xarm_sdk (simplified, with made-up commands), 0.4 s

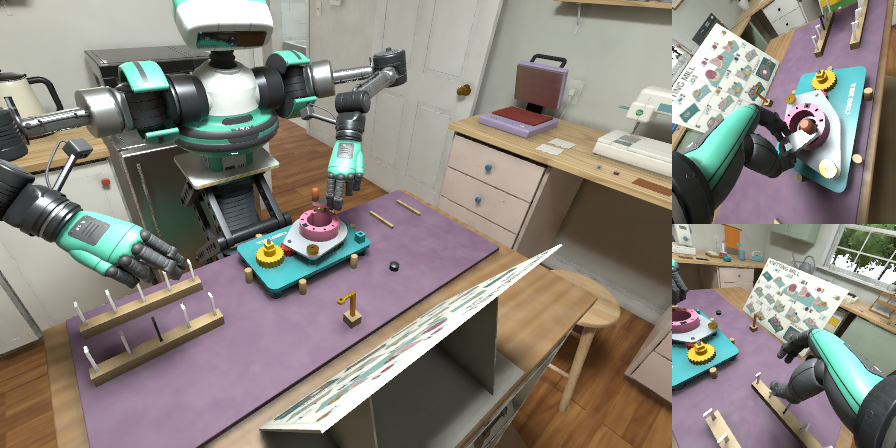R 523 -329 178, -1 46 -89, 88 43 21, 37, tips 15 21 124, 24 73 126, 6 72 125, -10 40 66, -21 39 59. L 462 61 139, -1 1 -100, -71 71 1, 27, tips 15 -26 124, 23 -68 125, 6 -67 125, -10 -42 56, -22 -42 51. Base. Camera 1005 -380 558, -64 52 -57, 61 79 4
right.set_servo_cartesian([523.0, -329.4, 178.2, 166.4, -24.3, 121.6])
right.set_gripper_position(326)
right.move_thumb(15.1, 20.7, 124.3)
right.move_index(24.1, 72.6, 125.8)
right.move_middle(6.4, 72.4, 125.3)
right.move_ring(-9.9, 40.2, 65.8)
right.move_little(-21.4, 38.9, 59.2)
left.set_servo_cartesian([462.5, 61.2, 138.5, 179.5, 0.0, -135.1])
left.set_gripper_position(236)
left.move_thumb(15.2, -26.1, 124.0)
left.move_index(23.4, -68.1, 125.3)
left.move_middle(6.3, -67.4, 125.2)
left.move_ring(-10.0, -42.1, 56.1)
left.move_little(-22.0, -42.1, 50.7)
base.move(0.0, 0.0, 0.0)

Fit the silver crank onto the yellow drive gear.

right.set_servo_cartesian([523.1, -329.5, 178.1, 166.4, -24.3, 121.6])
right.set_gripper_position(324)
right.move_thumb(15.2, 20.9, 124.3)
right.move_index(23.8, 73.2, 125.9)
right.move_middle(6.5, 72.4, 125.3)
right.move_ring(-10.0, 40.5, 65.0)
right.move_little(-21.1, 39.0, 58.9)
left.set_servo_cartesian([466.2, -39.5, 139.4, 180.1, 0.3, -110.5])
left.set_gripper_position(104)
left.move_thumb(17.0, -45.7, 117.7)
left.move_index(21.9, -56.6, 122.3)
left.move_middle(6.0, -57.2, 121.9)
left.move_ring(-10.5, -41.5, 56.9)
left.move_little(-21.4, -41.3, 50.9)
